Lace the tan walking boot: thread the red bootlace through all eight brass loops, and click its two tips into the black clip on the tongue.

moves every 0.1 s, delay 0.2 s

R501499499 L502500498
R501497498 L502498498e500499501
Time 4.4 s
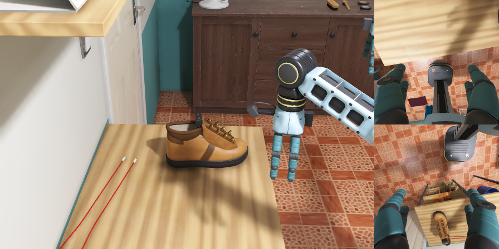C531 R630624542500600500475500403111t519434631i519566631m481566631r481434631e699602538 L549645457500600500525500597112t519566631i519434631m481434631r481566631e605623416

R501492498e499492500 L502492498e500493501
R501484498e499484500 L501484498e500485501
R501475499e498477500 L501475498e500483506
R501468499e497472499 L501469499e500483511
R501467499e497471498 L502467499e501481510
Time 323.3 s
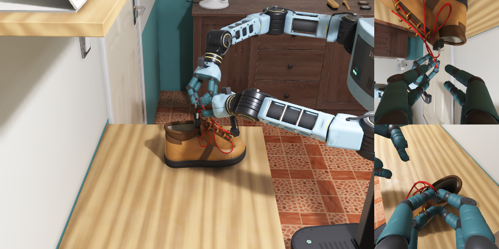C531 R505668566468575442413501549001t518491630i519508630m481506629r481495629e580627651 L513657543459541581411500455030t518523631i519477631m481477631r481523631e603634461

R501500501500500501500
hold
hold
hold
R502502500
R502506499
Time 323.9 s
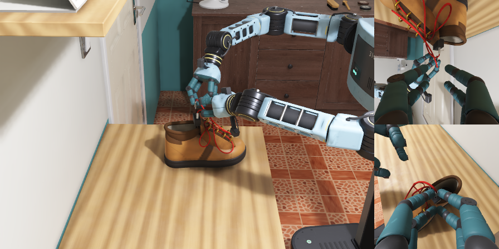C531 R505669567467574442413500550002t518491630i519509630m481506629r481494629e580628651 L513657543459541582411500455030t518523631i519477631m481477631r481523631e603634461

R502509499
R502510499
R502508500
R502506500
R502503501
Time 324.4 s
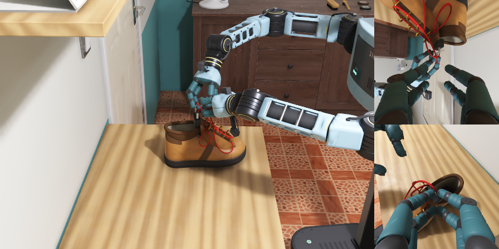C531 R505672566467574442413500550002t518491630i519509630m481506629r481494629e580629651 L513657543459541582411500455030t518523631i519477631m481477631r481523631e603634461

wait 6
R501500500
hold
R502501500
R502501500
R502502500
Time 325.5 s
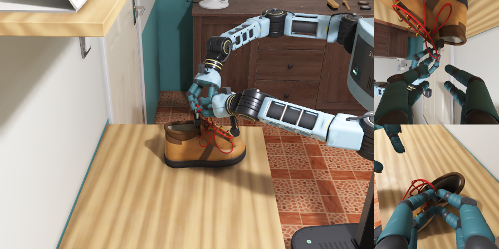C531 R506673566467574442413500550002t518491630i519509630m481506629r481494629e580630651 L513657543459541582411500455030t518523631i519477631m481477631r481523631e603634461

hold
hold
hold
Rt500506498i500490496m500493497r500507497
Rt500507497i500488495m500491496r500509496
Rt500509496i500486494m500489495r500511495
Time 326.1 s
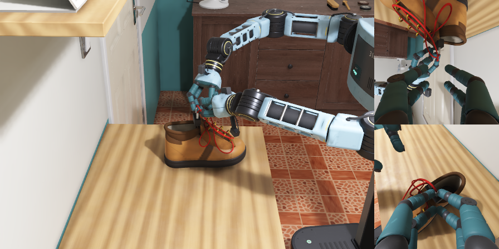C531 R506674566467574442413500550002t518491630i519509630m481506629r481494629e580630651 L513657543459541582411500455030t518523631i519477631m481477631r481523631e603634461

Rt500510496i500485493m500488494r500512494
Rt500511495i500483492m500486493r500514493
Rt500514493i500478488m500481490r500519490
R501501500t500522487i500467477m500470479r500530479
R501502500t500526483i500462471m500466473r500534473
